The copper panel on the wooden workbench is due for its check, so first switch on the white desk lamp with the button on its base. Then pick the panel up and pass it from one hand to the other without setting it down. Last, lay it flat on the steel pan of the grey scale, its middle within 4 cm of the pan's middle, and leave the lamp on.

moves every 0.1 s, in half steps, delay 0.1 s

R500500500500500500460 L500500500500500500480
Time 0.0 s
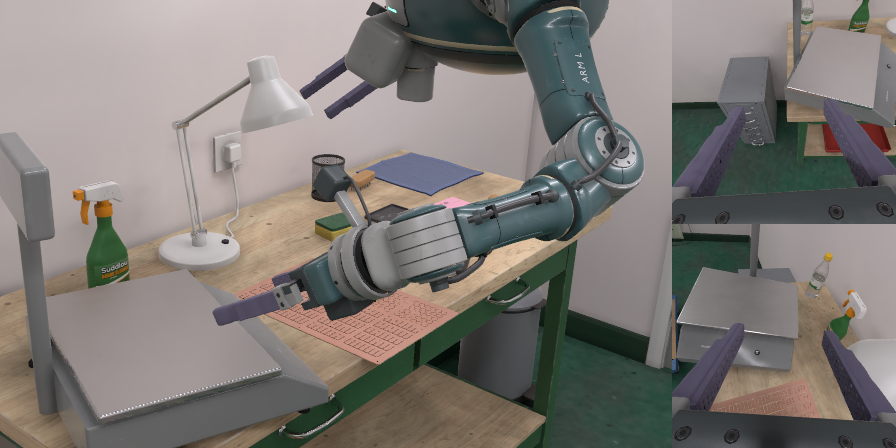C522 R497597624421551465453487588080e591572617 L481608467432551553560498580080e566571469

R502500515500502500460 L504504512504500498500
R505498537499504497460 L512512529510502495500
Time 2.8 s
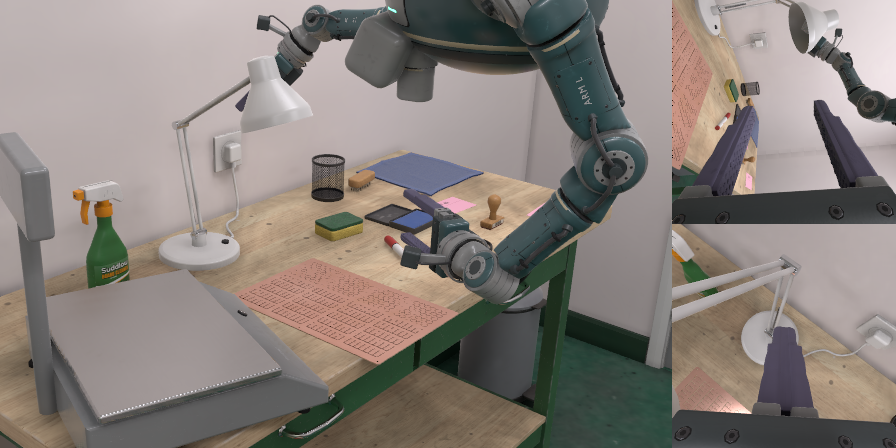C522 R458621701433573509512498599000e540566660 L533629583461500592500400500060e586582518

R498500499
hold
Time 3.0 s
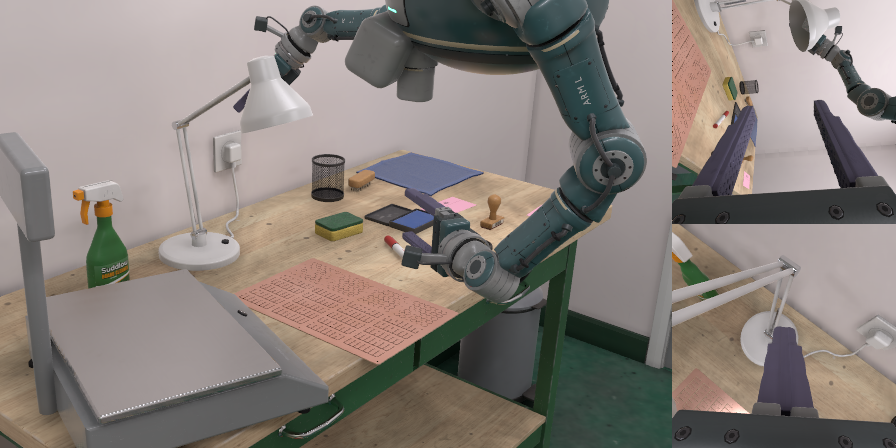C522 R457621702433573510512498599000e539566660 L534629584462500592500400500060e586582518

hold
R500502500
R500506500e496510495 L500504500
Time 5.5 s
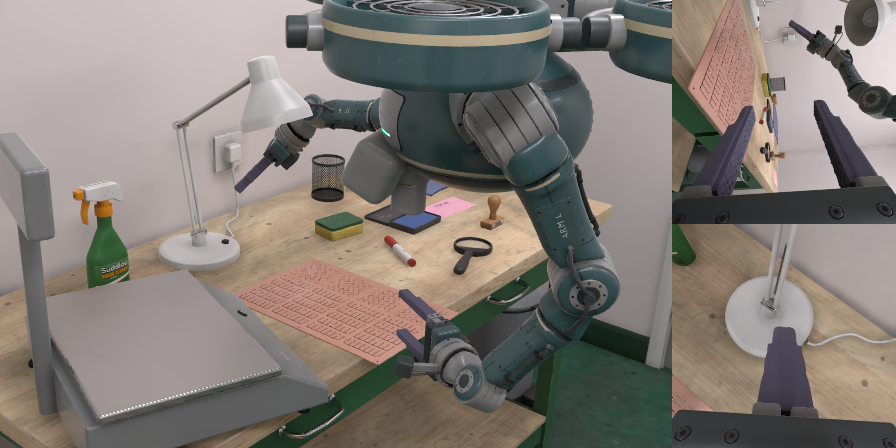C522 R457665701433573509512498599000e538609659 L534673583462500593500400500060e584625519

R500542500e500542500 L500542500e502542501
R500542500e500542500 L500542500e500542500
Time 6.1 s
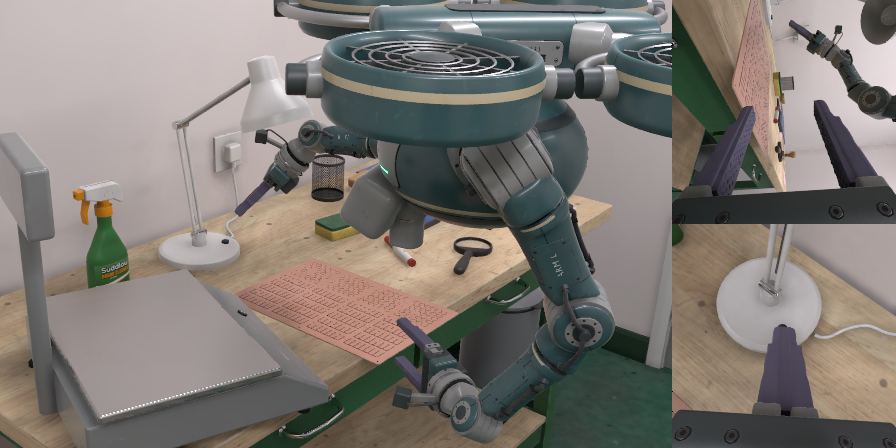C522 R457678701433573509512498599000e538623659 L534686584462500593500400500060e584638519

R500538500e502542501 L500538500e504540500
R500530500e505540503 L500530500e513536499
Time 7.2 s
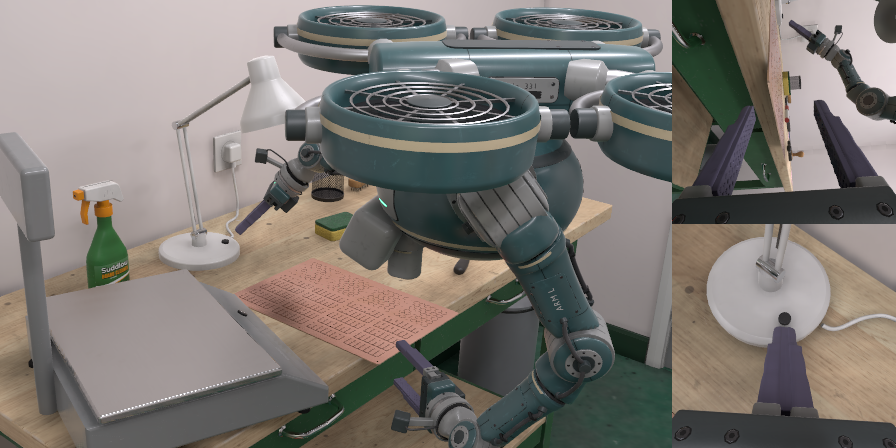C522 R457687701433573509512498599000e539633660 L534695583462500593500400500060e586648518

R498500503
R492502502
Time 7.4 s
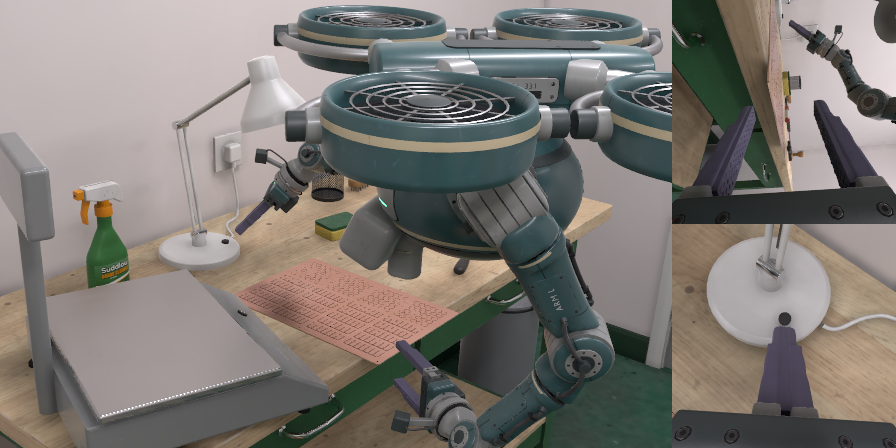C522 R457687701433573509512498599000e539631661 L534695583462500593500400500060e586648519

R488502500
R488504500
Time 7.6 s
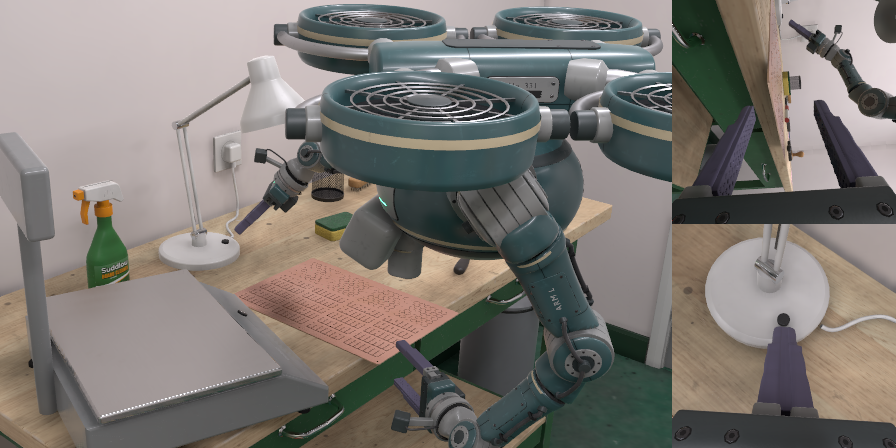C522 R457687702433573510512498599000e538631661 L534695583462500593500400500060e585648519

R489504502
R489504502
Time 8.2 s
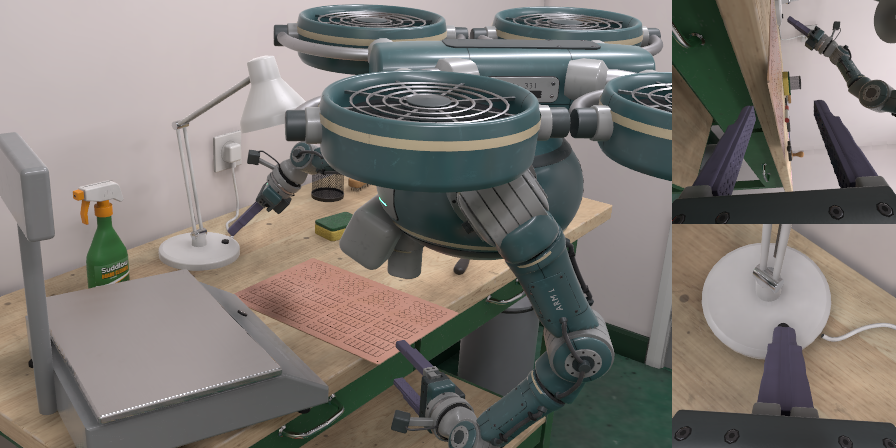C522 R453688702433573509512498599000e533630660 L534695583462500593500400500060e585648519

R489506502
R492508502
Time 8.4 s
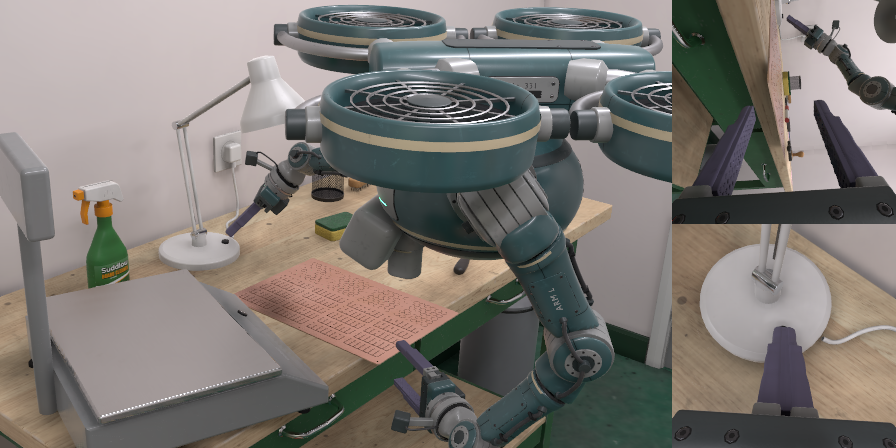C522 R452689702433573509512498599000e531630659 L534695583462500593500400500060e585648519

R492508502
R492508502
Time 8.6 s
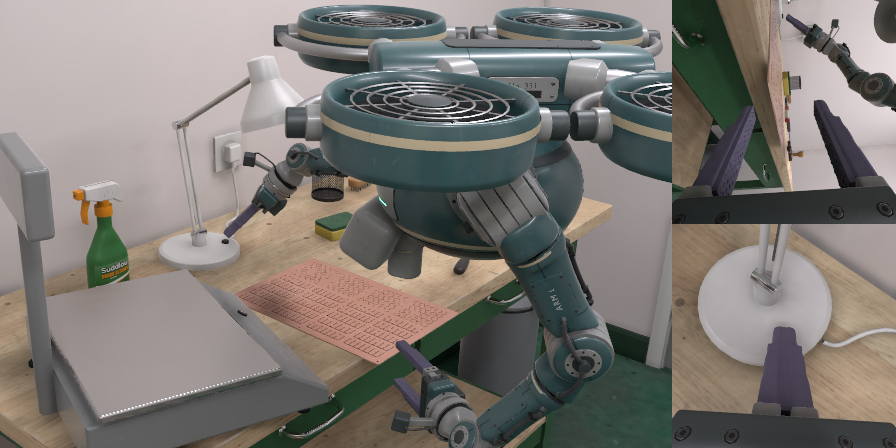C522 R451690703433573509512498599000e529630659 L534695583462500593500400500060e585648519

R492508502
R494510501
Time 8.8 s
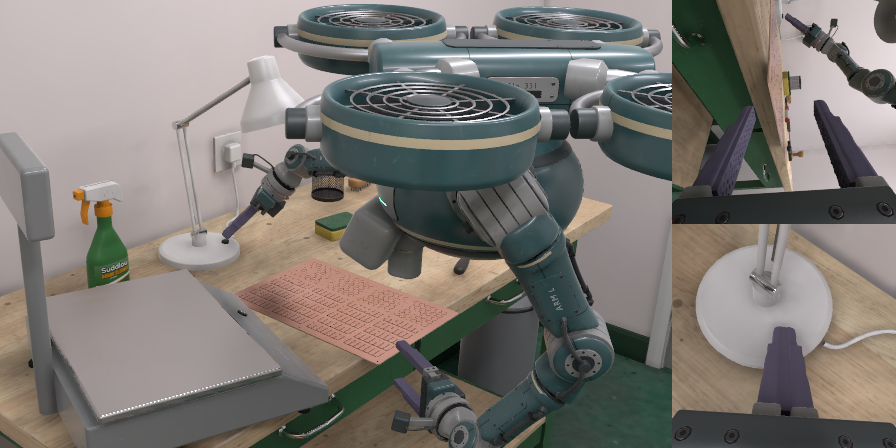C522 R450690703433573509512498599000e526629658 L534695583462500593500400500060e585648519

R496510500
R498510499
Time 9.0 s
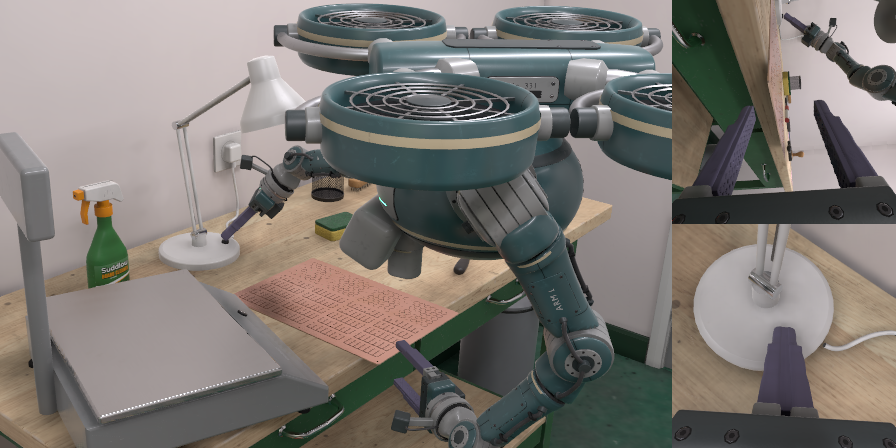C522 R449691703433573509512498599000e524629658 L534695583462500593500400500060e585648519

R501510498
R500500500
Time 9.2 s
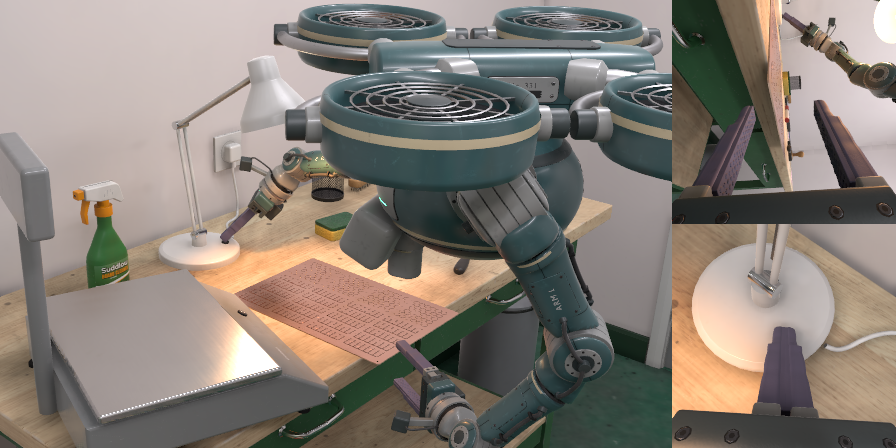C522 R449692703433573509512498599000e522628657 L534695584462500593500400500060e585648519

hold
hold
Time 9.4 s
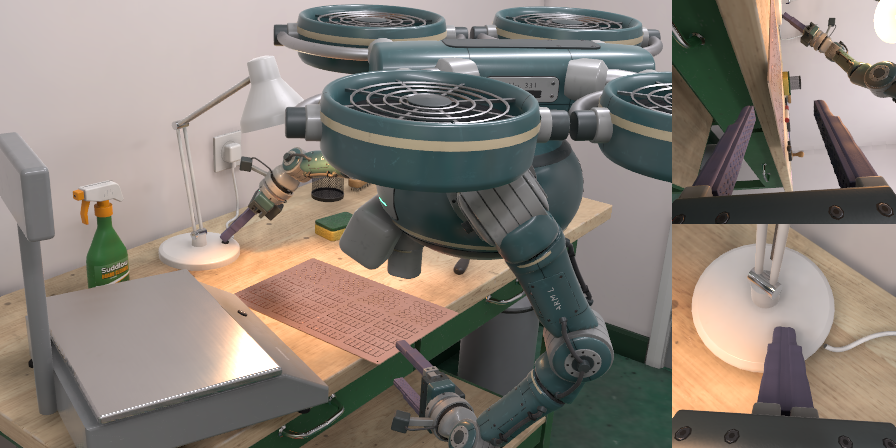C522 R449692703432573509512498599000e522628657 L534695584462500593500400500060e585648519

R501502498
hold
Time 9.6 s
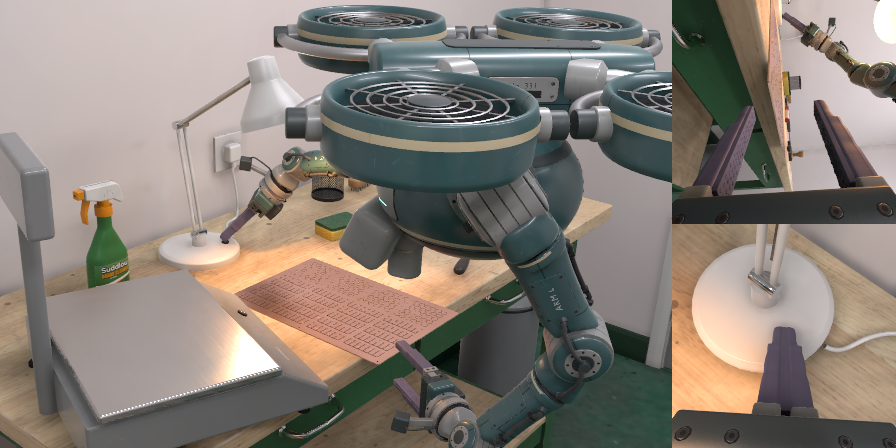C522 R449692703433573509512498599000e522628657 L534695583462500593500400500060e585648519

hold
R503500499
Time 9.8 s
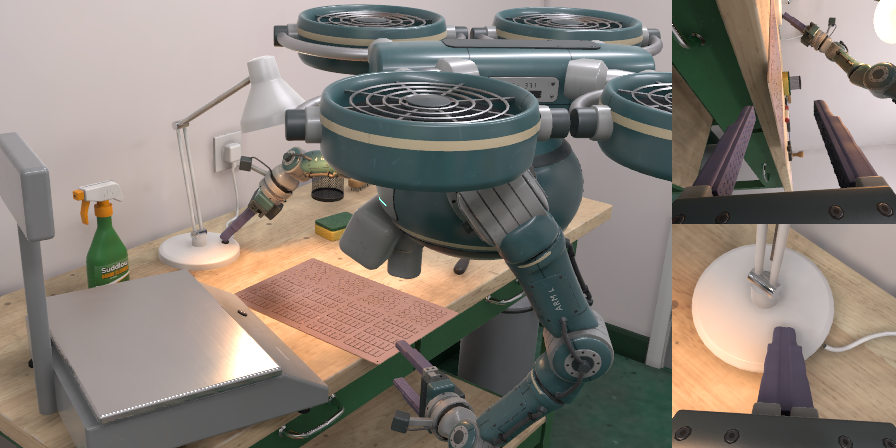C522 R449692703433573510512498599000e523628657 L534695584462500593500400500060e585648519

R507486500
R513474499
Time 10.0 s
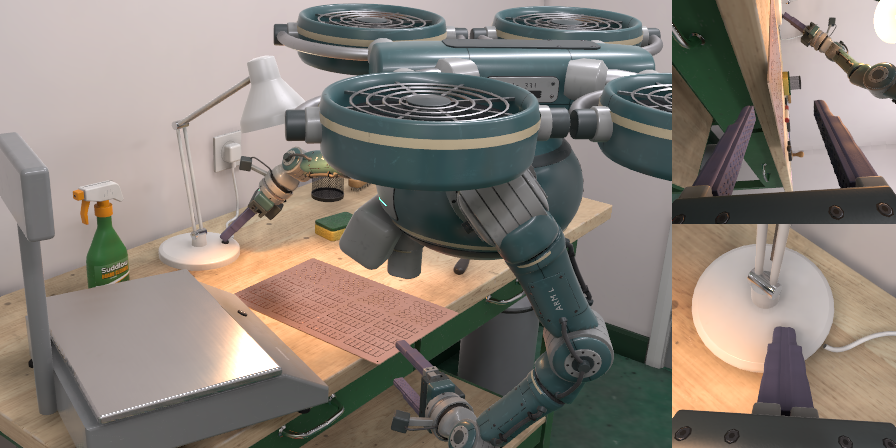C522 R449692703433573510512498599000e523628657 L534695584462500593500400500060e585648519

R508478498
hold
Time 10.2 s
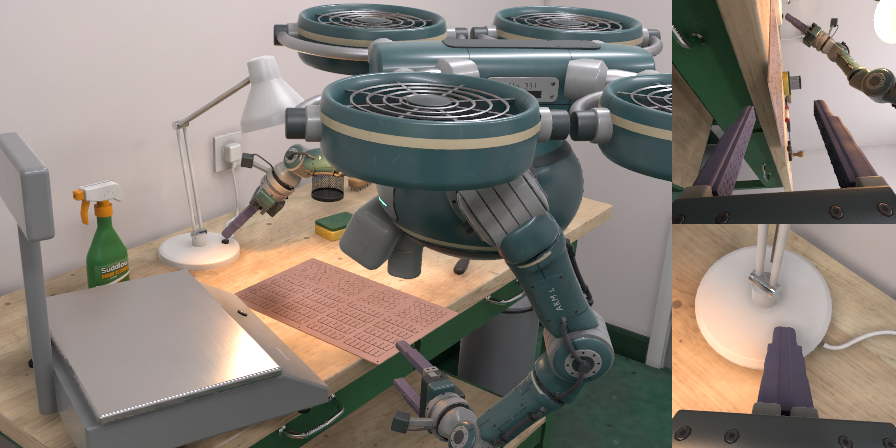C522 R450689703433573510512498599000e528629659 L534695583462500593500400500060e585648519

R498498499
hold
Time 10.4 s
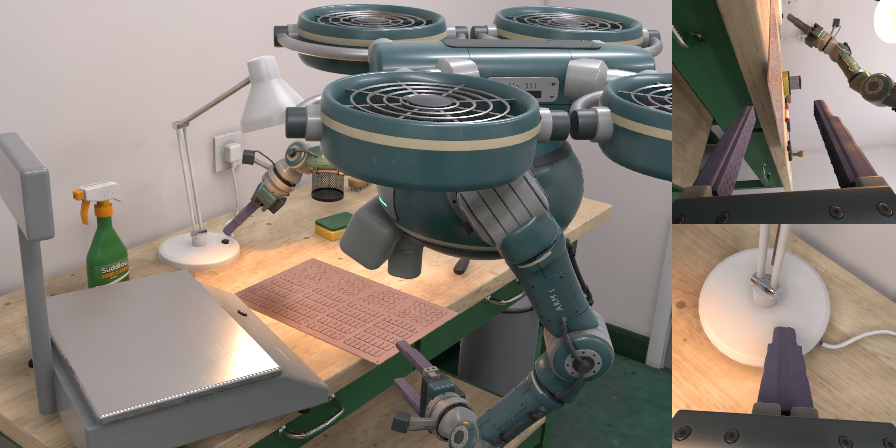C522 R451688703433573510512498599000e529629659 L534695583462500593500400500060e585648519

hold
R506486499497500501500 L495504511500500500460
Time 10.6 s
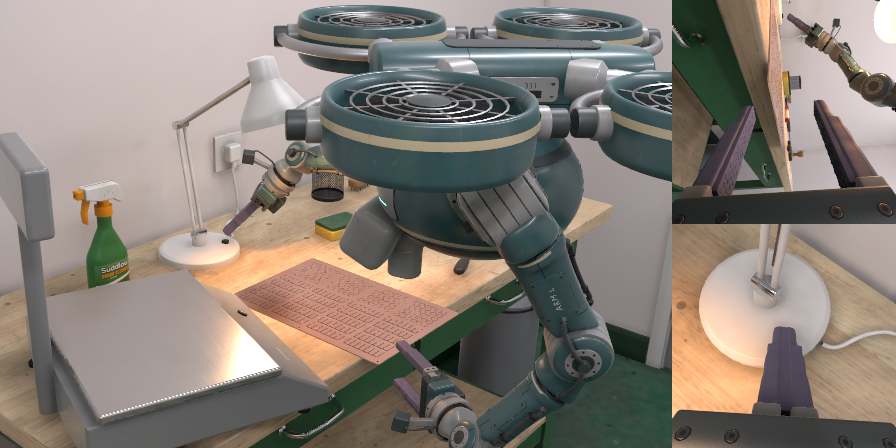C522 R451688703433573509512498599000e529629659 L534695583462500593500400500060e585648519

R513474494493500500540 L489508524
R527464484487498499540 L484510537
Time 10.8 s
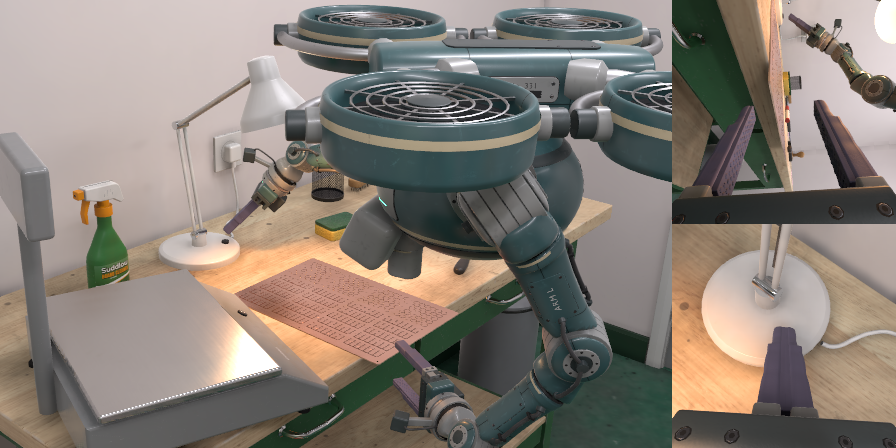C522 R451686702433573509512499599000e530629660 L533695585462500593500400500060e585649519

R539462473477496499540 L481512540
R546464465468494498540 L482510539
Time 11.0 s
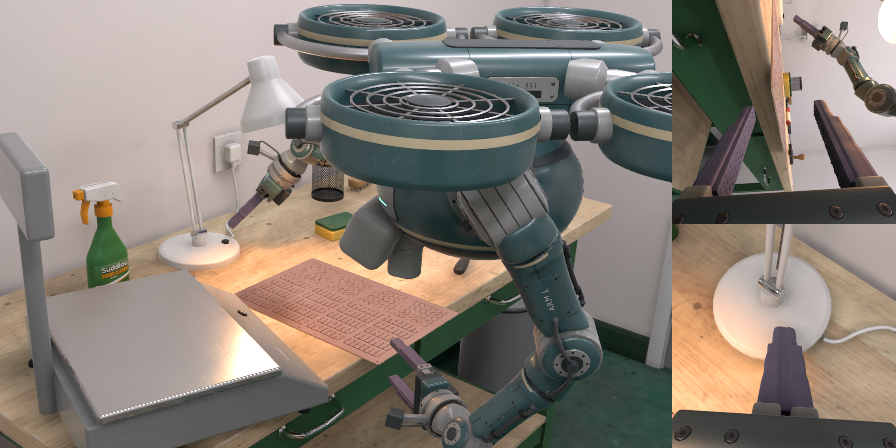C522 R454683700433574504511505599000e535628662 L531696589462500593500400500056e583650521

R547470464466494497540 L484508533
R546478461463494498540 L487506525
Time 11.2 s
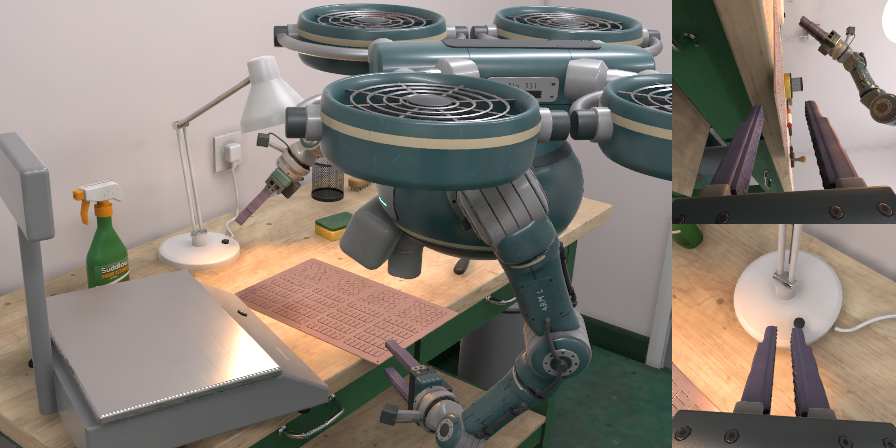C522 R459679697433574494509516598019e540627664 L530697593462500593500400500038e580651524

R546482461463494498537 L490504522
R545486462463494498500 L493502519
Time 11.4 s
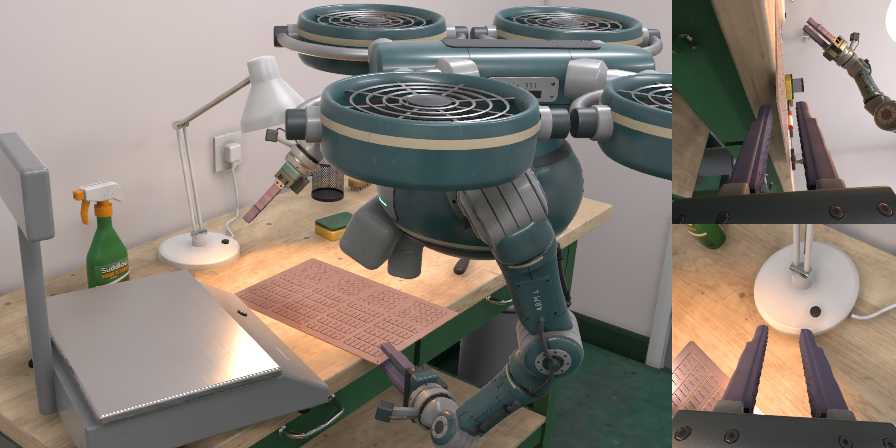C522 R464677693434573484508529596037e543626665 L528698595462500593500400500020e578651525

R545486462463494498500 L493502519
R540488466468494498500 L493502515e490504501
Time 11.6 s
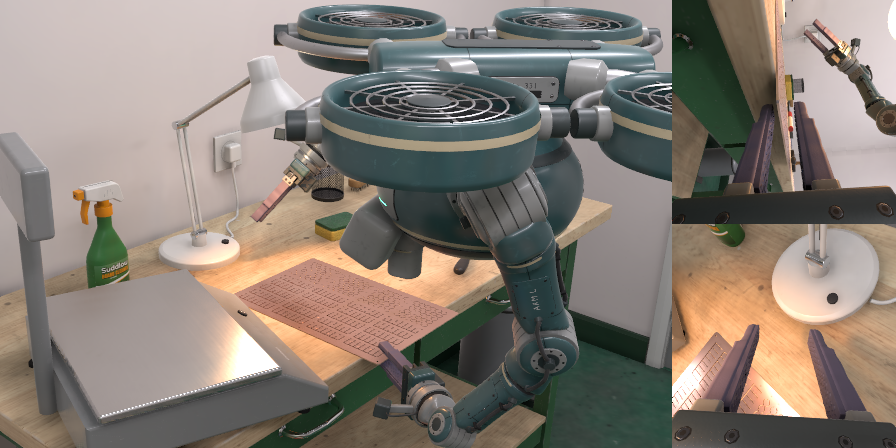C522 R469675689435571473506540591055e545626665 L528698597462500593500400500020e577651526

R534490472472494499500 L494500513e490504496
R527492477479496499500 L496500507e494502498
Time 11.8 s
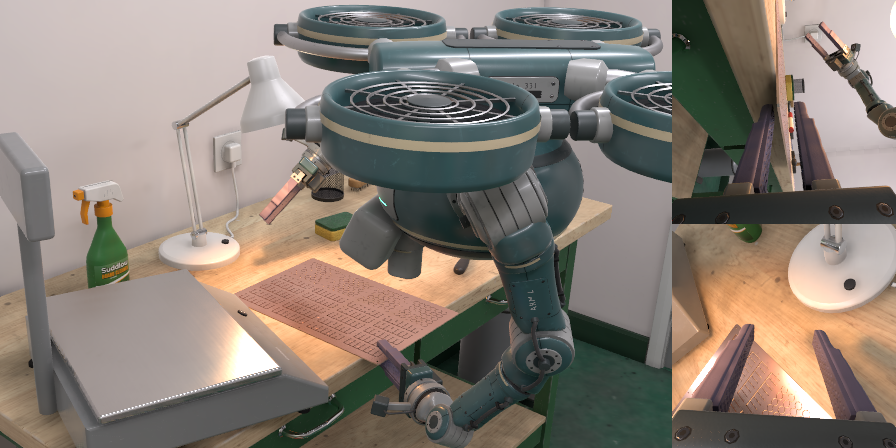C522 R473674686435567464504550586060e547626665 L527698599462500593500400500020e575652527

R518494483485498498500 L497502505e496502502
Le499500502
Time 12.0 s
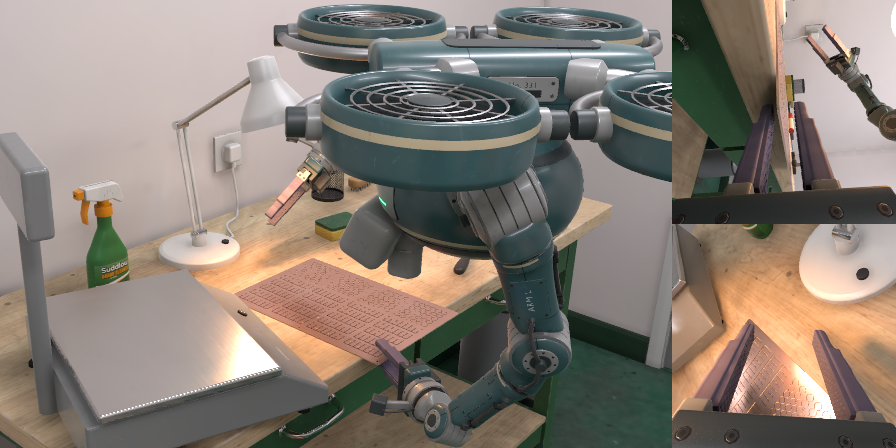C522 R475673683436565459504556583060e547626665 L526698600462500593500400500020e575652527

R502500497
hold
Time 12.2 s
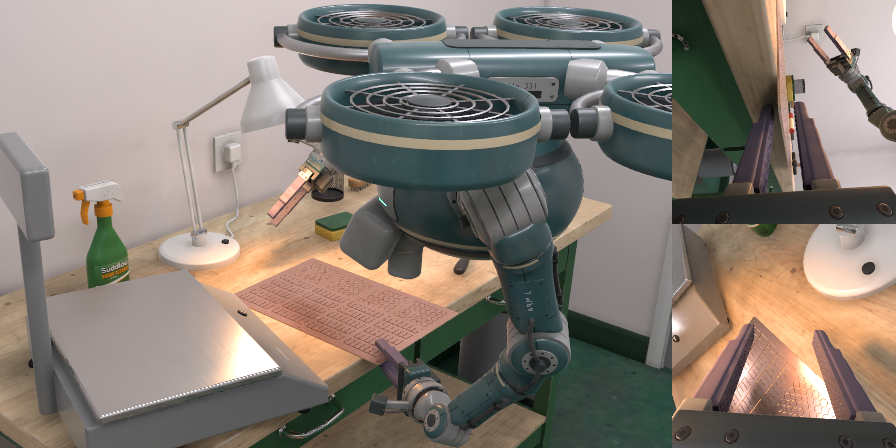C522 R476673683436564457504558582060e548626665 L526698600462500593500400500020e574652527

L500500500500500500480
hold
hold
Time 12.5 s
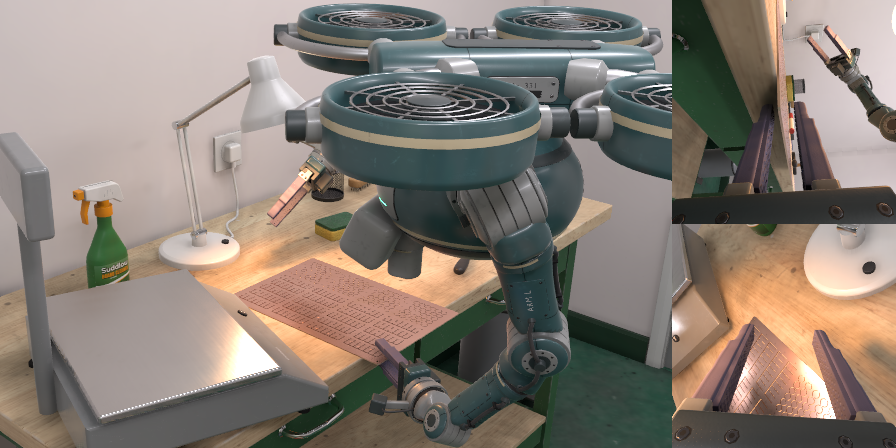C522 R476673683437564457504558582060e548626665 L526698600462500593500400500020e574652527

hold
hold
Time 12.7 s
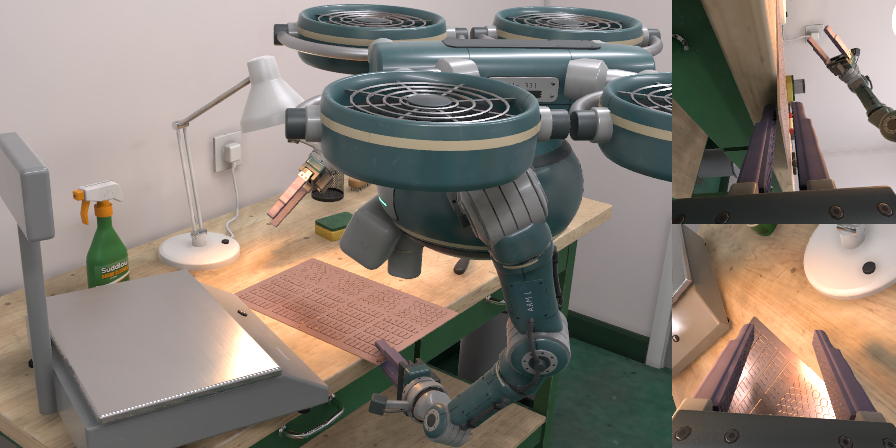C522 R476673683437564457504558582060e548626665 L526698600462500593500400500011e574652527

hold
hold
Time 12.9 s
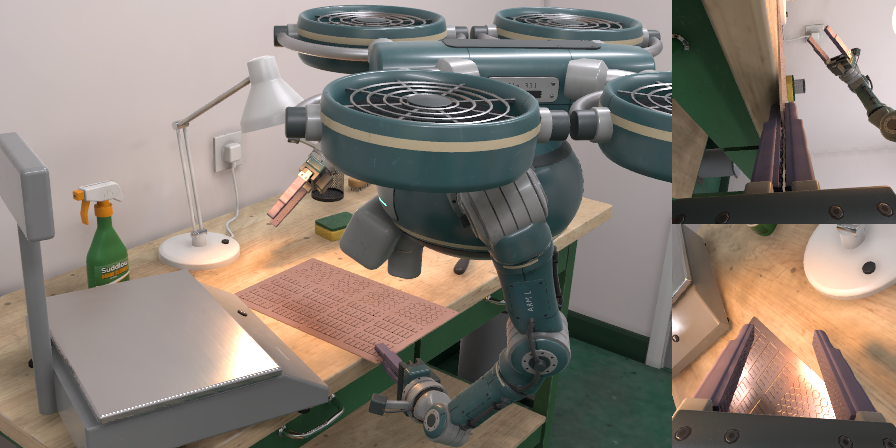C522 R476673683437565457504558582060e548626665 L526699600462500593500400500002e574652527

hold
R508492498496498500500 L501492498
R518484497491498499500 L499484497501500503500
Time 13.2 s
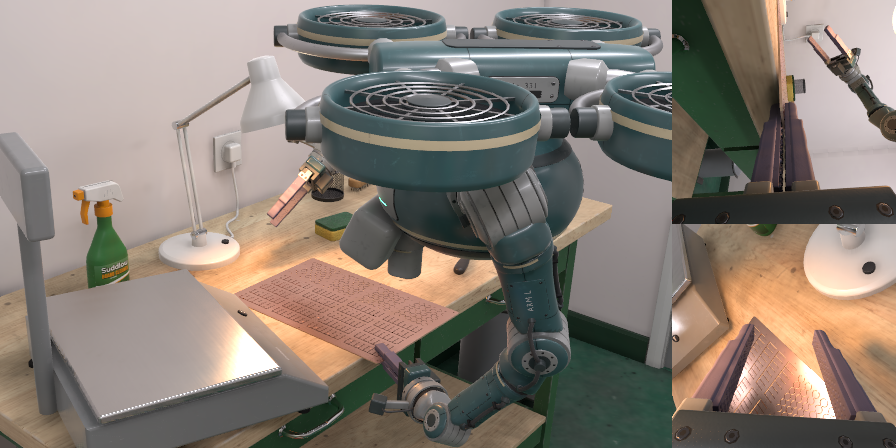C522 R476673683437565457504558582060e548626665 L526699600462500593500400500002e574652527

R528478494487498499500 L495474492
R532474487482498498500 L490466486504500505500
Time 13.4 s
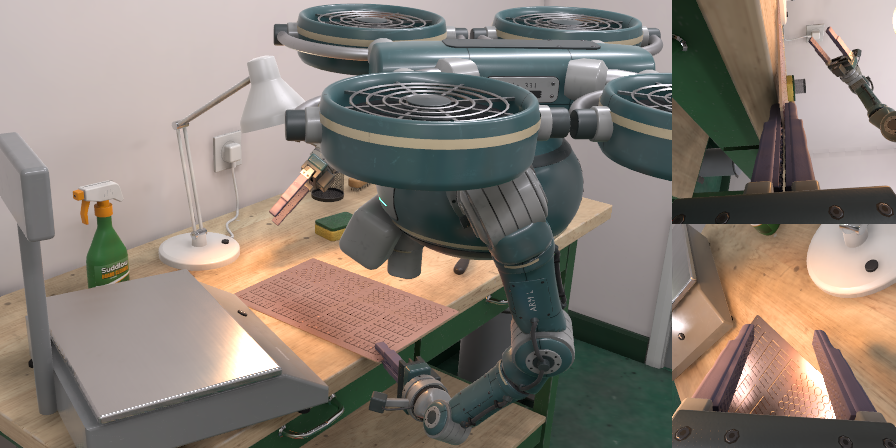C522 R478672682437563455503560580060e548625665 L526697600462501593500400501002e576651526

R540472478477496499500 L482458479505500508500
R544470471472494499500 L478452472505500510500
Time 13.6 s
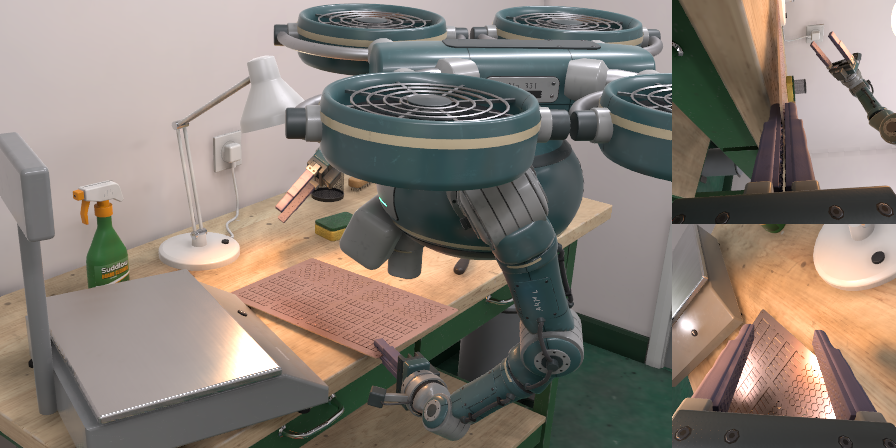C522 R481669681438561451503565576060e550625665 L525695598462502593500400502002e579651525

R548474462466494497500 L473448464504500512500
R549478457463494498500 L468448458504500512500
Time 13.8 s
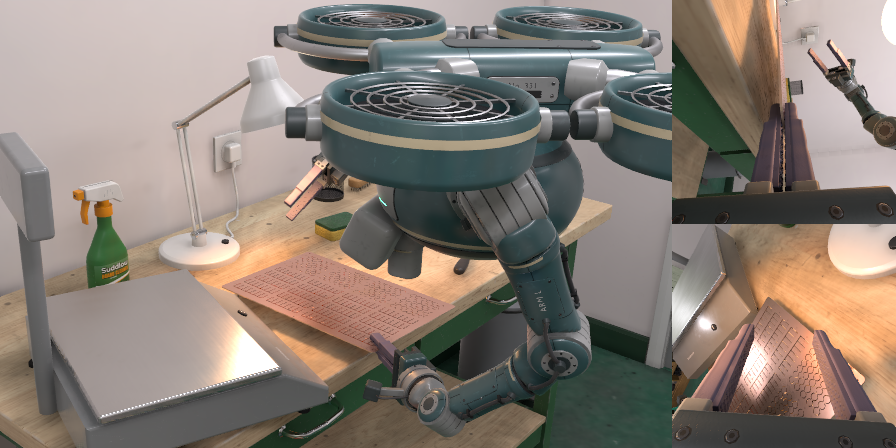C522 R485666678439556444502572570060e552625665 L523690596463501593503400503002e581650523

R547484452462492497500 L466450457504500512500
R544488450463492498500 L466452457505498510500
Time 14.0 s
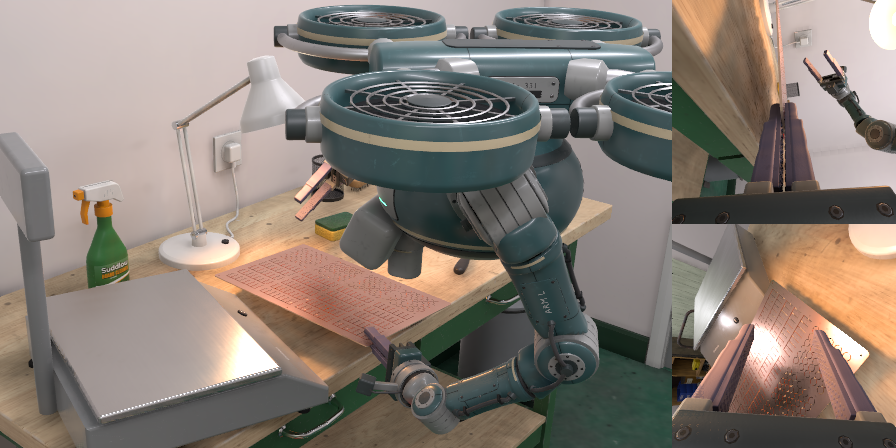C522 R490664674440549436501580560060e554625665 L520685591463500593507400503002e582650519

R542490449463492498500 L468456458504498509500
R542494446463492498500e520514487 L469458456503498507500
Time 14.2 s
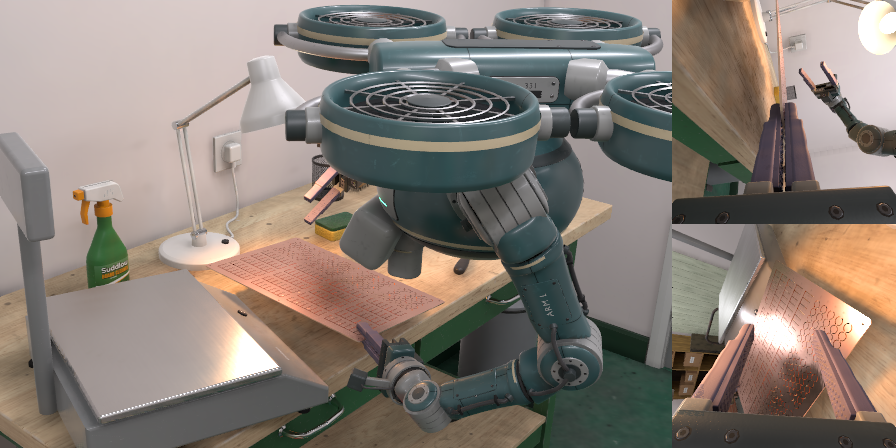C522 R495662669442540429501587549060e555627664 L517681587463499593510401503002e582650516

R538496444462492497500e521510490 L468460458505496503500
R537498443462492497500e522510488 L471458460504496500500
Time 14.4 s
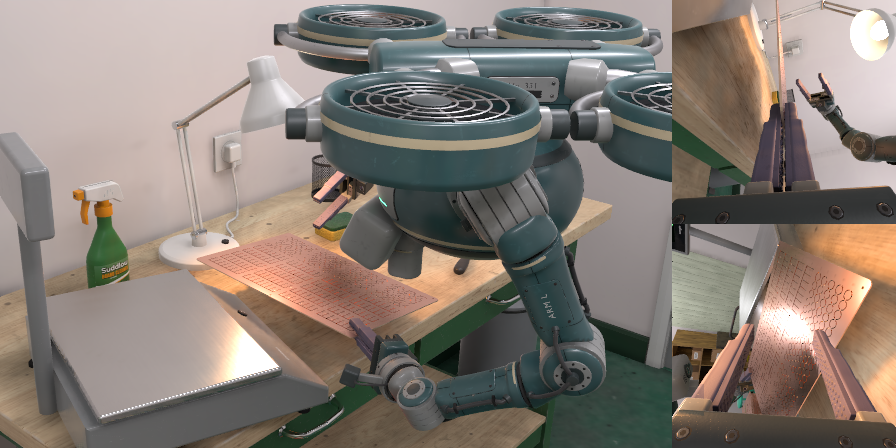C522 R499662663444530423500593537060e558629662 L513677582462499593512401504002e582650513

R532500442465494499500e522516483 L475462461506496499500
R528502442467494500500e522518481 L477464462506496494500
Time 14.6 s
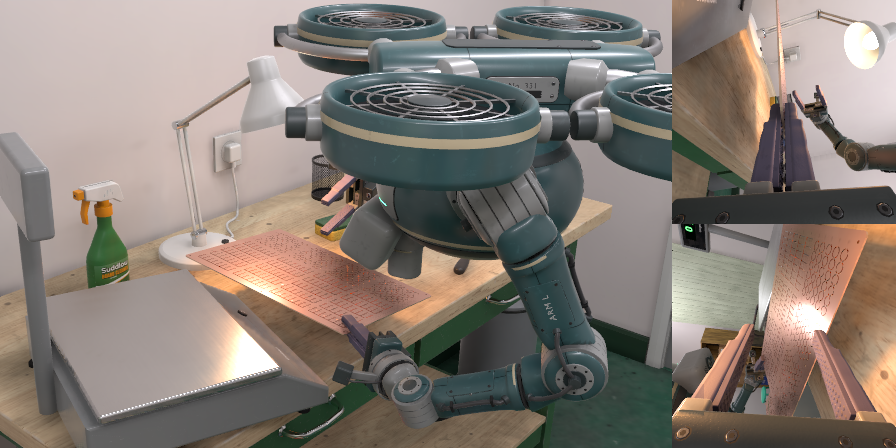C522 R503661657447520418500597524060e560630661 L510673578461499592512401504002e582650510

R521502445472494499500e519516481 L480466464508496491500
R513502454477496499500e515514484 L485468464506498490500
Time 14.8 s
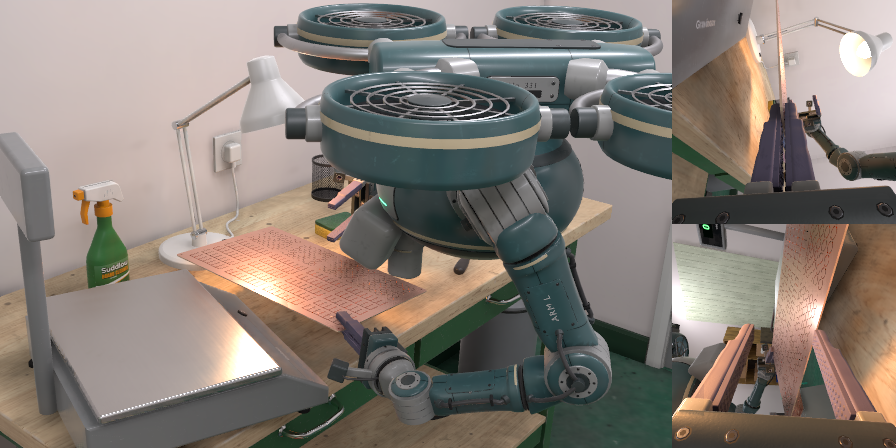C522 R506662651448510415499599512060e562632659 L508669574460499591509400503002e583650507

R505502463486498500500e514512485 L490474467506498490500
R500502474493498500500 L493482474506498490500
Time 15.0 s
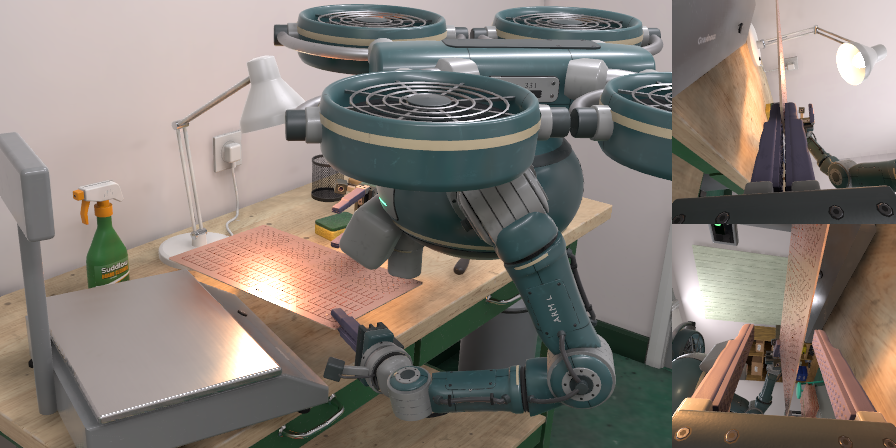C522 R507662646450503414499600503060e564633657 L506666570459500591505400503002e583649504

R499500487 L497488486
hold
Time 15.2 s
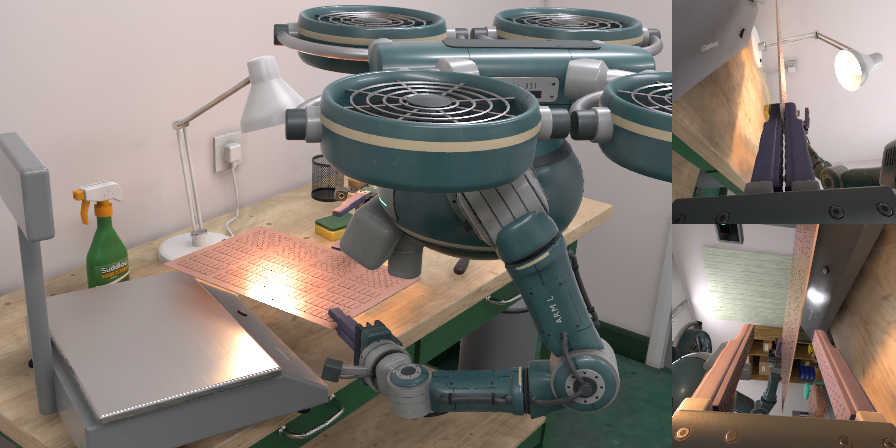C522 R507662643450500413499600500060e565634656 L505665567458502591500400502002e583649502

R500500500500500500500
hold
